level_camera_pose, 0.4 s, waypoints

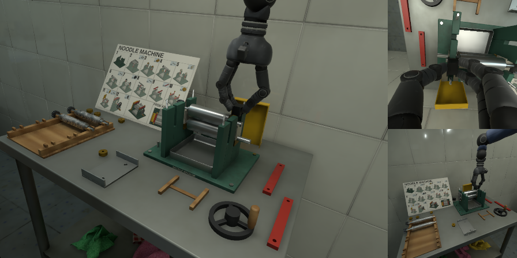R 141 198 618, -1 100 2, -88 -2 48, 18, tips 0 -21 176, 15 20 178, -15 19 178. Camera 1193, 4 42 91, 100 -8 0
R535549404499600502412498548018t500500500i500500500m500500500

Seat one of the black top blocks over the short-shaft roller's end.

R535552404499600502412498548003t500517493i500486495m500486495
